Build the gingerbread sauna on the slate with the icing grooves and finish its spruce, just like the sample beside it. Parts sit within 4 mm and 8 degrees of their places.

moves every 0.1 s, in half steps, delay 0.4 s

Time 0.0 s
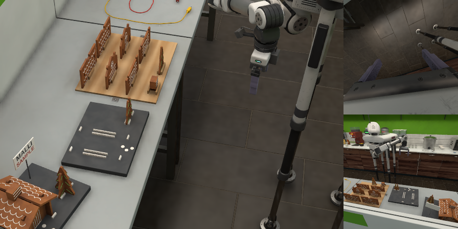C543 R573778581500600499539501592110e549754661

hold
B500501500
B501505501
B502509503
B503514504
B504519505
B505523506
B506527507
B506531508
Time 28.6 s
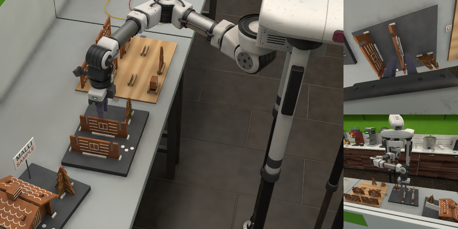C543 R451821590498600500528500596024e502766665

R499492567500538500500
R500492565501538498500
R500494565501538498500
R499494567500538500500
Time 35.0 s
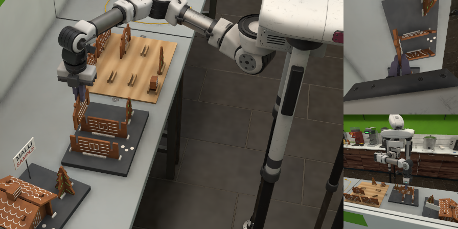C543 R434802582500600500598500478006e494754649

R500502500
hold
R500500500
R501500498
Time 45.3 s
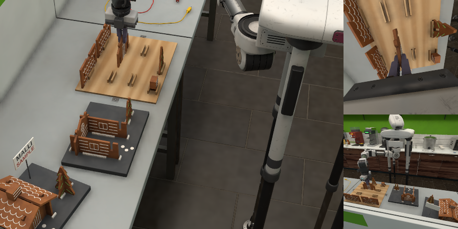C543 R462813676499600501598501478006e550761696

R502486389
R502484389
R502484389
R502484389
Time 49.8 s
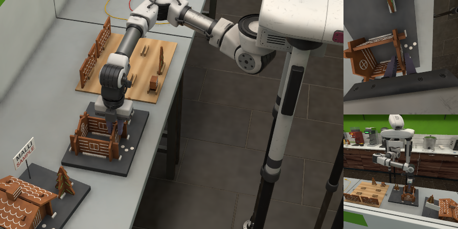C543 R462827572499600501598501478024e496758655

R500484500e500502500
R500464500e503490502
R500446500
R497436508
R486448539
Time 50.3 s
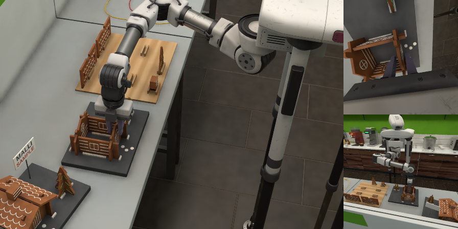C543 R462826572499600500598501478024e496758655

R474466574
R466486595
R463498603
R463504603
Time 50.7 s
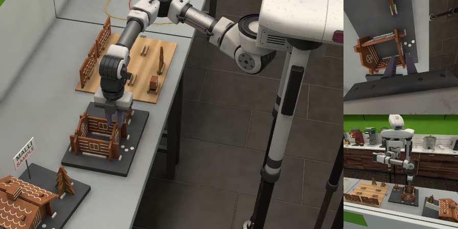C543 R462816573499600500598501478024e498754656

R463504603
R463504603498500499500
R463504603
R462504604
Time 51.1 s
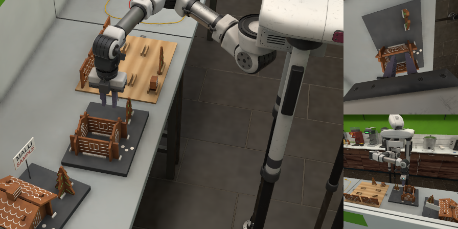C543 R456812591499600500598501478024e506753667

R462504604
R463506603
R463506603
R463504603
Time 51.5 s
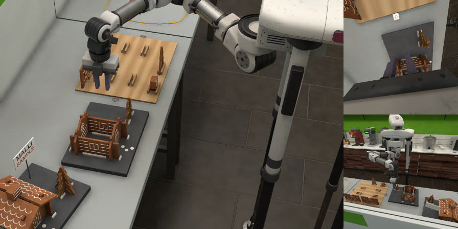C543 R447813616500600499598500478024e516756677

R462504604
R463506603
R464510601
R466516590
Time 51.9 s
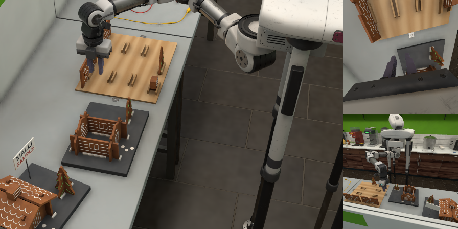C543 R441814636500600500598500478024e519758681

R472522575
R482522548
R492518523
R496514507
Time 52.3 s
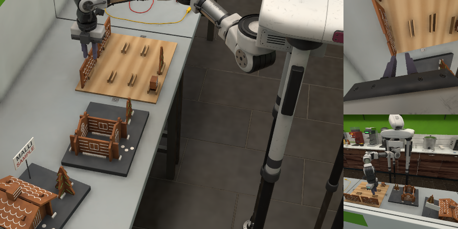C543 R433815658500600500598500478024e521760682

R497508501
R500504500501500498500
hold
hold
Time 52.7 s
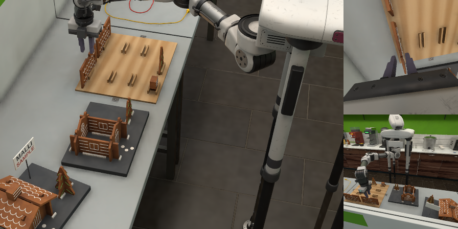C543 R430819669500600500598500478024e519763682

hold
R499512497501500503500
R501524496
R502536497
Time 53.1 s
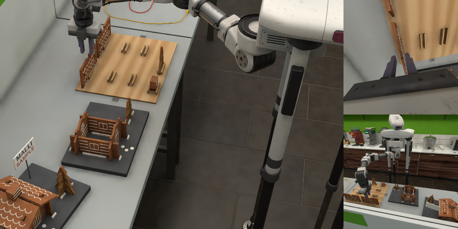C543 R429820670500600500598500478024e519763681

R501538498
R500536500
R500530500
R498516499
hold
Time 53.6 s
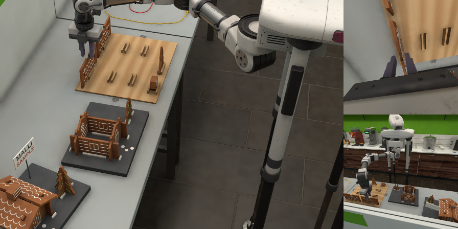C543 R429826669499600501598501478024e519766682

R500500500
R500500500500500500482
hold
R500500500
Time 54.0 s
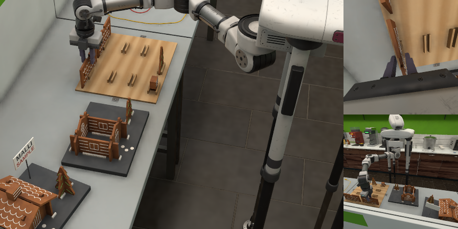C543 R429831669499600501598501478024e519768682

hold
hold
hold
hold
R500500500500500500497
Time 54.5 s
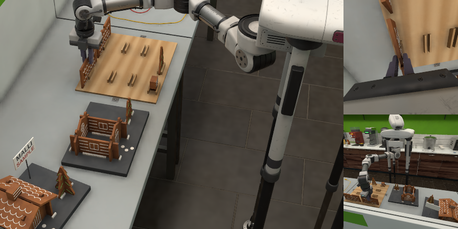C543 R429831669499600501598501478008e519768682

hold
hold
R500484500500500500506
R502466497
R506448477495508497500
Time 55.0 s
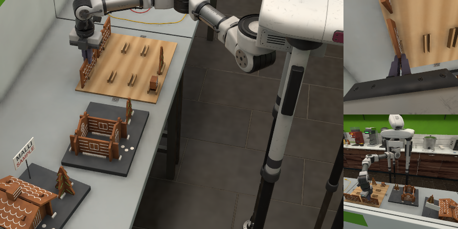C543 R429831669499600501598501478006e519768682

R509442453488516492500
R511452433483524489500
R514470421482528488500
R515480416481530485500
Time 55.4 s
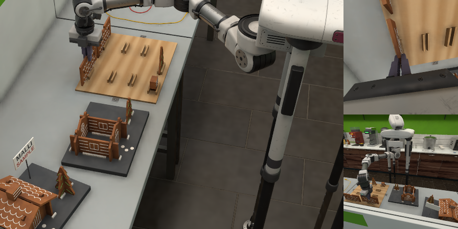C543 R430826668499600500597501478006e519767682

R516482415478530486500
R516480415478530486500
R515480416480528487500
R513480415480528487500
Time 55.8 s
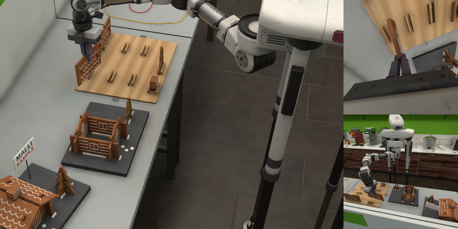C543 R432817654506599488591490461006e517764680

R512480414480530487500
R513480415478530486500
R513480415478530486500
R512480417480530487500
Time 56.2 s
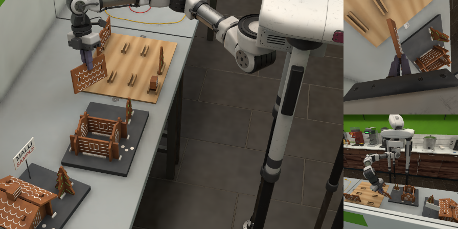C543 R435813635511595471579474445006e515765678

R511480416480530487500
R511478416480528487500
R512478417480528487500
R512478417479530488500
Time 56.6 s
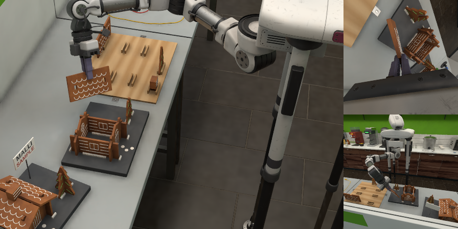C543 R437809615511587452560456433006e514768678

R511478418477530487500
R509478417478530486500
R509478417478530486500
R509480417480530487500
